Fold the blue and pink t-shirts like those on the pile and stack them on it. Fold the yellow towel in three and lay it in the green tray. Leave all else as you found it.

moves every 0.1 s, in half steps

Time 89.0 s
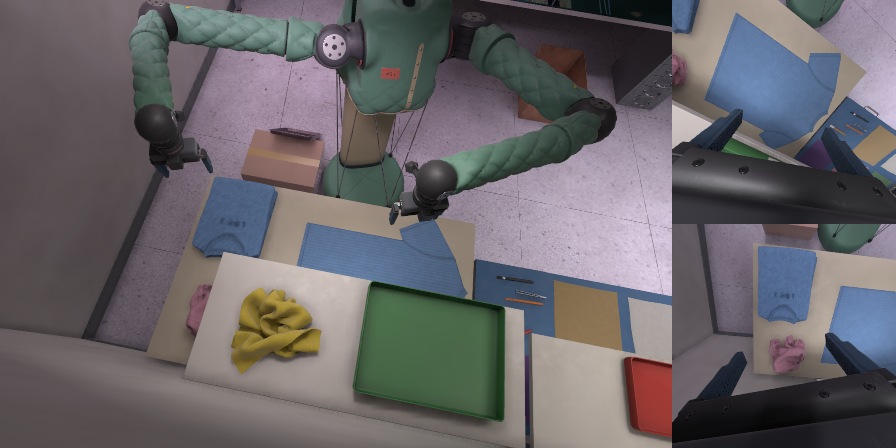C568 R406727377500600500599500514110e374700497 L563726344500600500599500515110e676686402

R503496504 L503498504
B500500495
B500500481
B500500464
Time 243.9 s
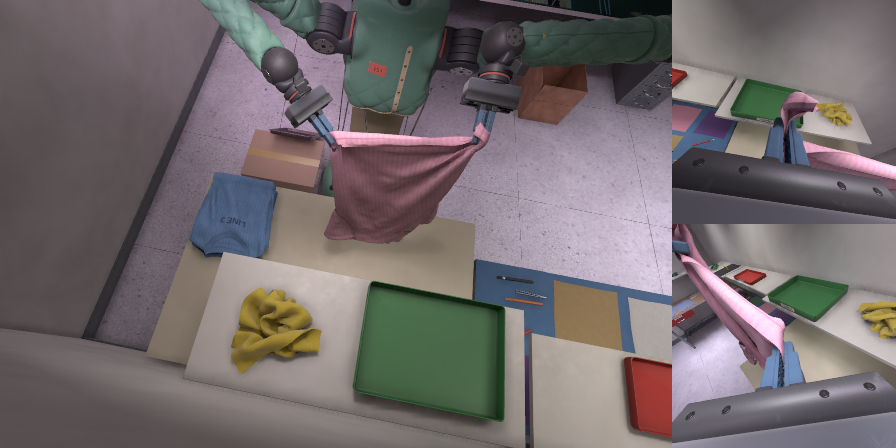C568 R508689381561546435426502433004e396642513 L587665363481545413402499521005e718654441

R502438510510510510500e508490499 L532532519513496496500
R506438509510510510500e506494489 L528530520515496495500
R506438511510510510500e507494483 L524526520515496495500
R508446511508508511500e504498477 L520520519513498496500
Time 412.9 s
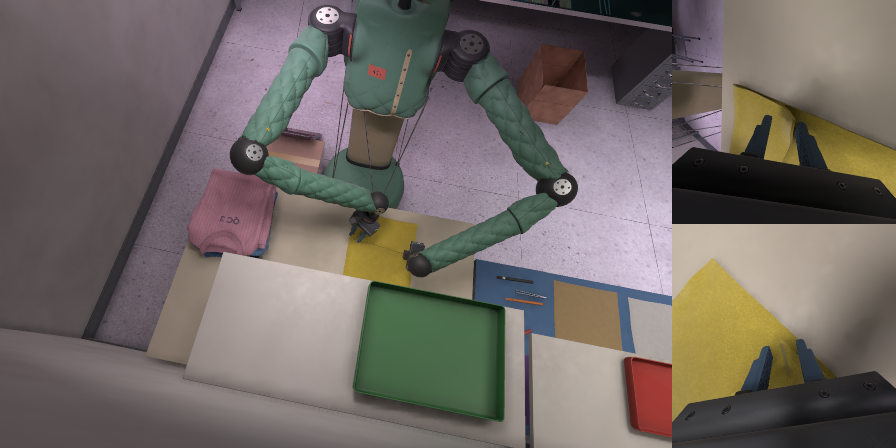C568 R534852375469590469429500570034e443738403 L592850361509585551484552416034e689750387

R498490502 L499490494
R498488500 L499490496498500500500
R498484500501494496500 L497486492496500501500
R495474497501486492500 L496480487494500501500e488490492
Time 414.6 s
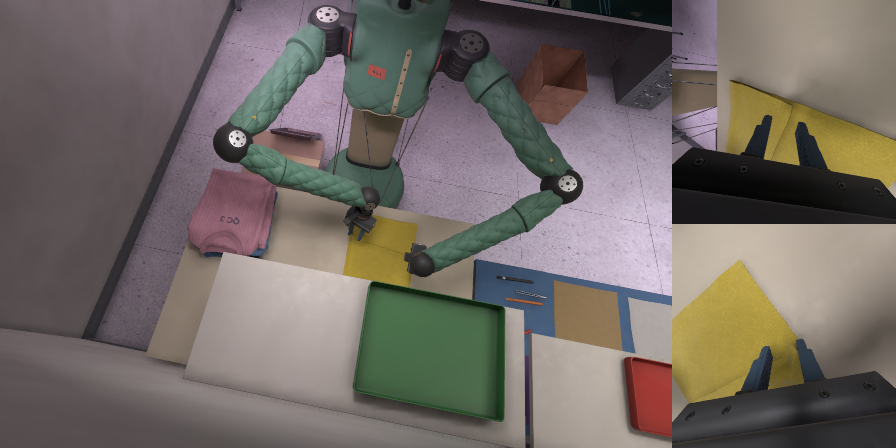C568 R533843373485593466418507556034e433729408 L591844355508590544483544412034e690745387

hold
R497488494503486493500 L496490490494500501500
R496482487504472489500 L494486479490500502500
R493482481507464495500 L493484473488500502500
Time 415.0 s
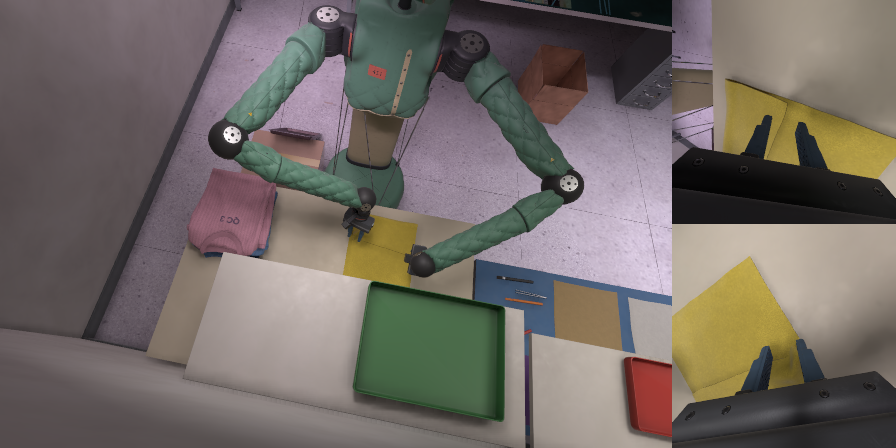C568 R533841371493594467412510546034e429728411 L590842352507591540483540410034e690745386

R493488481509464503500e500470500 L493490473490500502500
R496490478507462507500e509470494 L493492473490500502500
R496492476507462507500e511474494 L494492475490500502500
R492494475509462507500e513476494 L494492477490500502500
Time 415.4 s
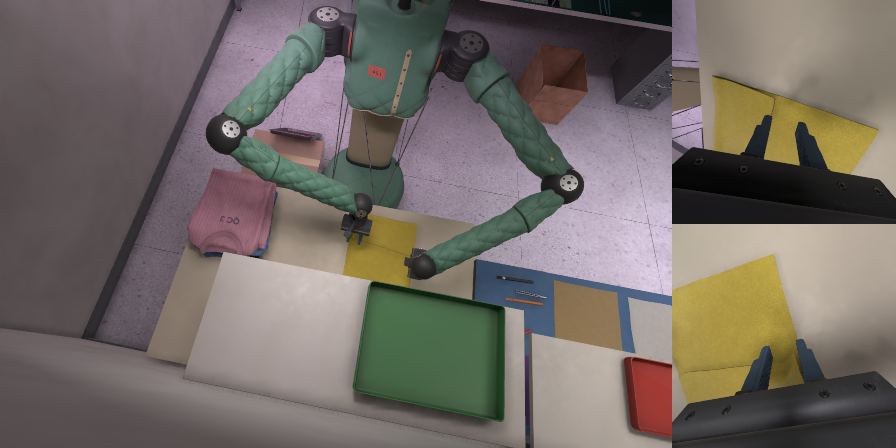C568 R532839365497596472402503521034e429721411 L589841346506594534483534408034e690744386

R491490473509462507500 L494490475490500502500
R491492473508464509500 L494494477490500502500
R491494473508464509500 L494494479490500500500
R491494471510462508500 L494494479490500500500e482496489
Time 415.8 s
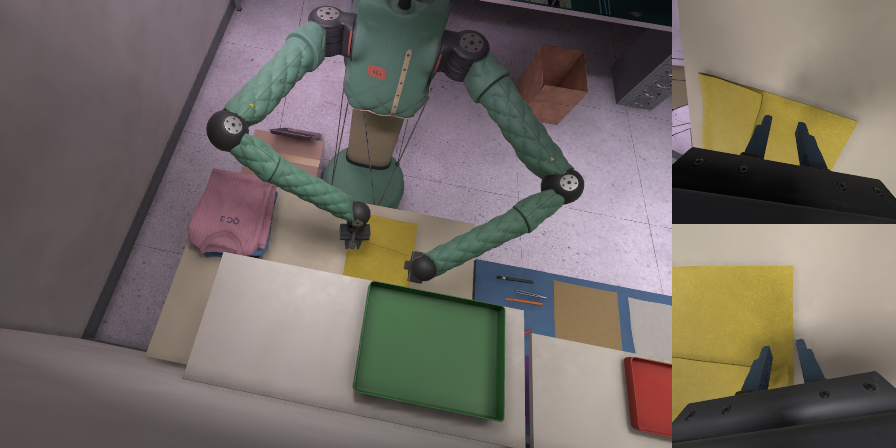C568 R530839359498597477400497494034e432715410 L588840341505596527482528406034e689743386

R493494471509462507500 L494496479490500502500
R493494471507462507500e522492488 L494496479490500502500
R491496473507464507500 L495496481492500501500
R491496473508462509500 L494494479492500501500
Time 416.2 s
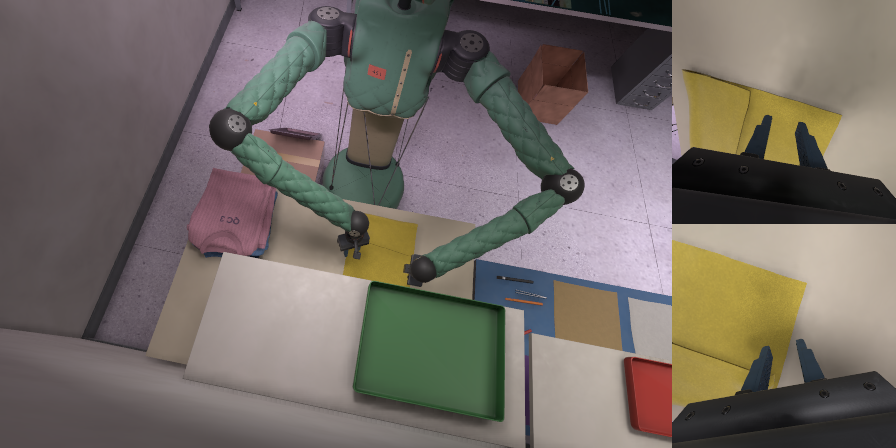C568 R529838353498599483406493467034e435712408 L587840336504598521482522404034e688742385

R491498473510462508500 L494496479490500502500
R494498475509462505500 L494498479490500502500
R494498475509462503500 L494498479492500501500
R492502475506462501500 L494500479494500501500
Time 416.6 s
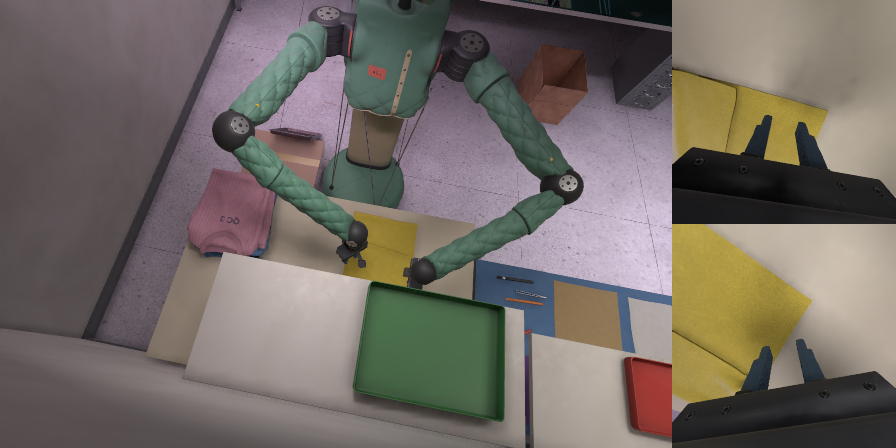C568 R527838347499599489419492442034e437712407 L587840331503599516482516403034e687742384

R492506475506462501500e514524489 L495502481494500501500
R492508475508462501500 L495504481494500501500
R494508475508462501500 L495506481494500501500
R494512475508462499500 L495508481494500501500
